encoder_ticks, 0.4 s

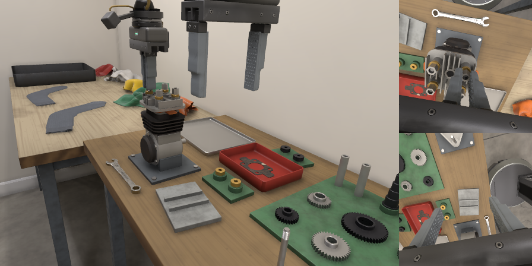R joints 127 43 -118 124 -74 21 74, 444 -298 266, 0 0 -100, -100 -6 0, 76. L joints 127 -6 -131 108 -38 23 -158, 454 19 203, 0 0 -100, -3 100 0, 12. Torso joints 766. Base. Camera 235 -590 339, 47 80 -37, 87 -49 3
3490,2535,701,3453,1209,2283,2886,76,3492,1984,557,3278,1619,2307,253,12,766,0,0,2048

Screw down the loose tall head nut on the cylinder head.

3490,2535,701,3453,1210,2283,2886,76,3492,1984,557,3277,1618,2309,253,27,766,0,0,2048
